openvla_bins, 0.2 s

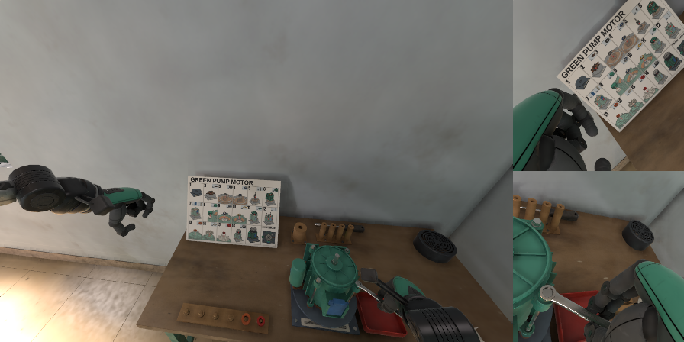R 322 335 480, -9 76 65, 69 -42 59, 0, tips 15 38 123, 24 52 125, 6 48 124, -10 41 58, -22 41 52. L -305 137 491, 0 83 55, -32 53 -79, 15, tips 17 -26 106, 18 -68 108, 6 -44 74, -10 -40 66, -21 -39 59. Base. Camera 755, 0 -83 -55

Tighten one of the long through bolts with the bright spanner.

128 130 129 128 128 128 0 127 126 129 129 131 130 128 128 128 128 127 128 128 128 128 128 128 128 128 128 128 39 128 128 128 128 128 128 128 128 128 128 128 128 128 128 128 128 128 128
